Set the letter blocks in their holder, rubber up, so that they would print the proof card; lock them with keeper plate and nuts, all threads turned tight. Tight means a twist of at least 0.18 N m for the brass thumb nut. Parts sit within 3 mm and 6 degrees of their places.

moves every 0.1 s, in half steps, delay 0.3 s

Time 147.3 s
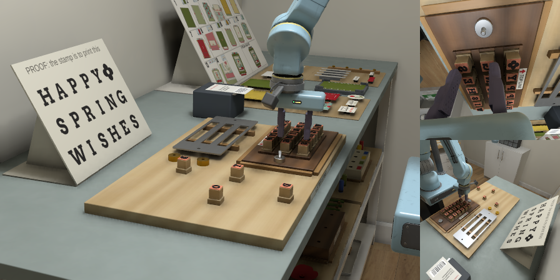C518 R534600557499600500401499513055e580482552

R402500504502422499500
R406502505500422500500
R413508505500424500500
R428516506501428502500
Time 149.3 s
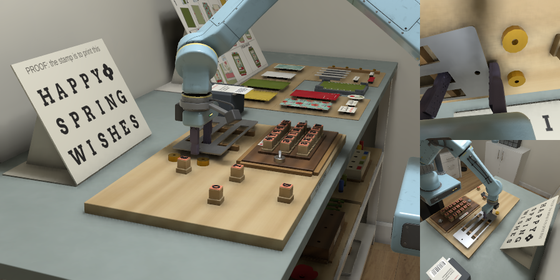C518 R494612560500600499464499407058e556508567

R500500500500500500487
hold
hold
hold
hold
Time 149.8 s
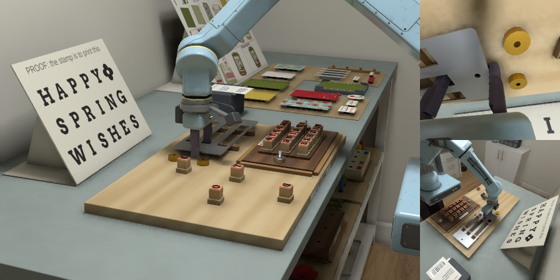C518 R494612560500600499464499407055e556508567

hold
R500500500500500500490
hold
hold
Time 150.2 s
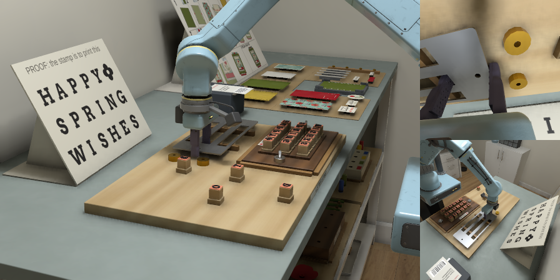C518 R494612560500600499464499407051e556508567

hold
hold
R500484500498500501500
R500466500496500501500
R506446500496500501500
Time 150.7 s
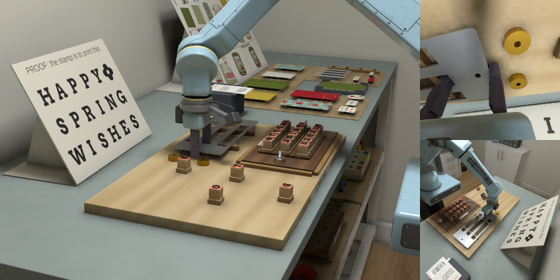C518 R494612560500600499464499407051e556508567

R515438495494500502500
R539442484494500502500e547456507
R560454479492500503500
R572468475492500503500
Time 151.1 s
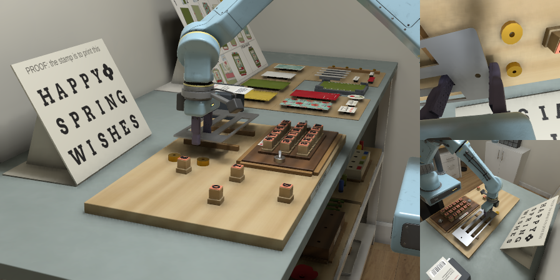C518 R496602559498600495464495407051e562502568

R576476474492500501500
R577480471492500501500
R577480473492500503500
R576480474494498502500
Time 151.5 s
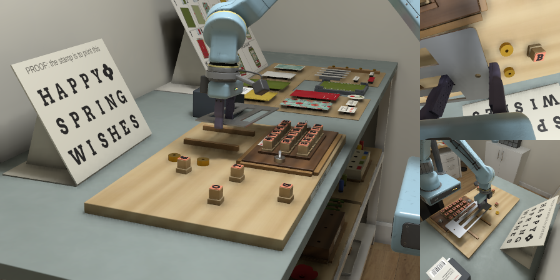C518 R513594553496599488464487408051e575491569

R574482474494498502500
R566486477494500502500
R555492483496500501500
R537504489
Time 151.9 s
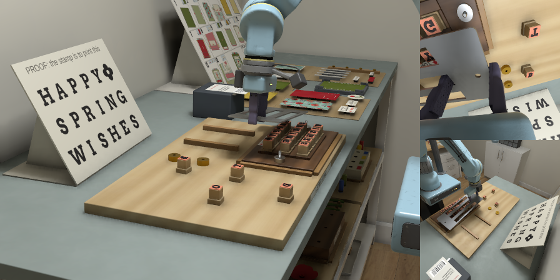C518 R527590548494598483465482408051e588483567

R521512493
R509508497
R504502499
hold
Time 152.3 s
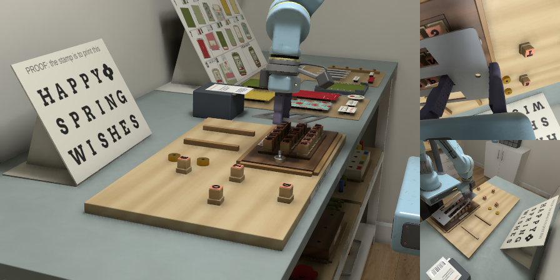C518 R536591545493598480465479409051e593480566

hold
R502504499
R503510497
R501514497
R500514500
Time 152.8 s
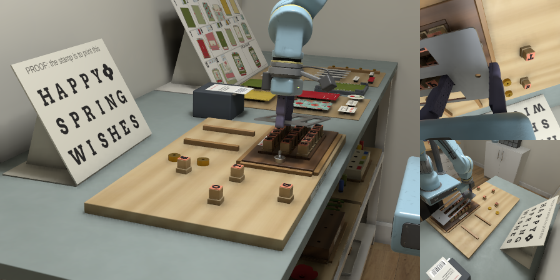C518 R536591545493598481465479409051e593480566

R500514500
R500512500
R500510500
R500508500
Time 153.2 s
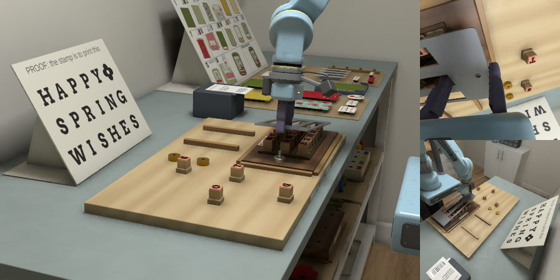C518 R537594544493598480465479409051e590481567

hold
hold
hold
R501500504
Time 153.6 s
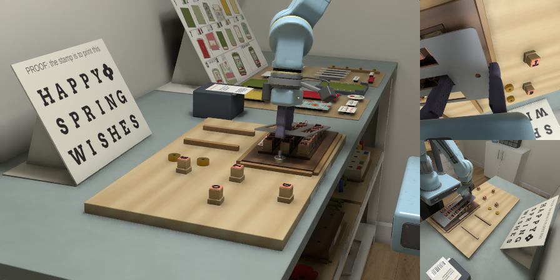C518 R537597544493598481465480409051e589482567

R502502506500500500510
R504502505500500500507
hold
R501500502
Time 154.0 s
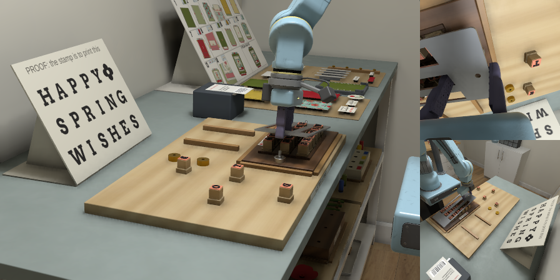C518 R537597545493598481465480409052e589482567

R501500502502500499500
R501500504511500494500
R502500506524500490500
R502500506531500487500
